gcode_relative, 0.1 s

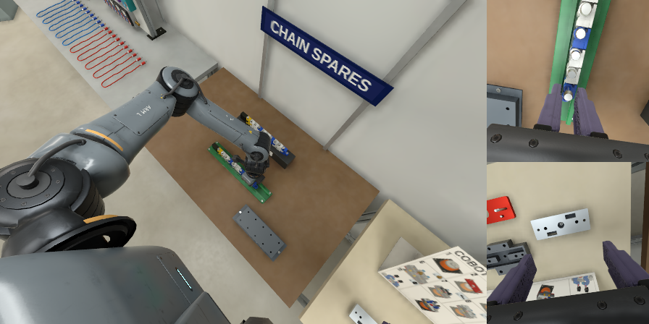R 340 -486 187, 0 0 -100, 0 100 0, 94. L 394 188 76, -2 -1 -100, 100 3 -2, 21. Base. Head 47 69. Camera 198 41 921, 25 27 -93, 73 -68 0

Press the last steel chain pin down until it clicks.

T2 G91 G1 X0.0 Y-0.1 Z2.9 A0.2 B-0.1 C0.0 S20.6
